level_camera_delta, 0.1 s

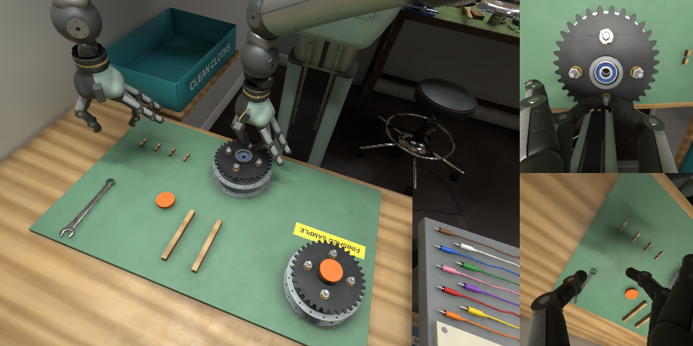R -293 480 534, 0 100 0, 94 0 35, 58, tips 0 -39 145, 23 103 129, 0 37 146, -23 101 131. L 30 526 549, 0 100 0, -89 0 46, 8, tips 0 13 143, 23 -94 137, 0 -13 145, -23 -94 137. Base. Camera 626, 8 76 65, 99 -10 0

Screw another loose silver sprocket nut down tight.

R500500499500500500501t500500500i500500500m500500500r500502498 L501504498500505500492t500498500i500497498m500503499r500497498 B500500500
